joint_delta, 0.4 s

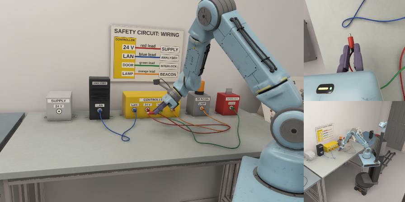R joints 8 38 -31 118 72 69 27, 551 -145 933, 58 43 -69, 52 -85 -9, 11. Torso joints 509. Base. Camera 162 744 1230, 41 -88 -25, -90 -43 6

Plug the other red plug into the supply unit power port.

R419509472465612432712489 B500500500
